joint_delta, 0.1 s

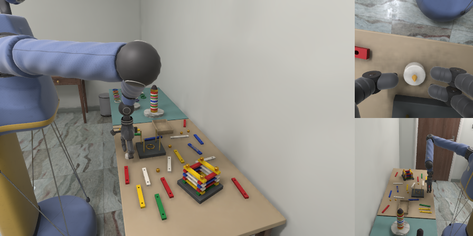R joints 97 47 -124 134 -66 -15 81, 500 -241 27, 0 0 -100, -1 100 0, 46, tips 0 -35 158, 15 34 160, -15 34 160. Torso joints 688. Base. Camera 355 -1170 644, 38 84 -40, 92 -39 5

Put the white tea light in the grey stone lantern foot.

R490502504497500492496501t500500500i500500500m500500500 T491 B500500500
